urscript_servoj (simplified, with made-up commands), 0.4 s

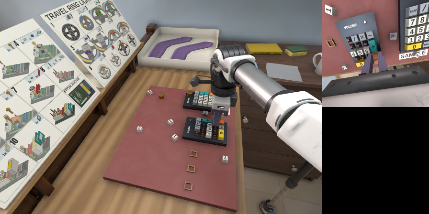R joints -70 108 79 133 69 86 -65, 576 4 927, 0 1 -100, 3 -100 -1, 15. Torso joints 568. Camera 606 467 1387, 25 -70 -67, -96 -29 -6
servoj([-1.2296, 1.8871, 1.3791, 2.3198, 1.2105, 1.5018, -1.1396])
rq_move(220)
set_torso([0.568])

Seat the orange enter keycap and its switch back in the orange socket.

servoj([-1.2299, 1.8876, 1.3762, 2.3189, 1.2083, 1.5037, -1.1347])
rq_move(185)
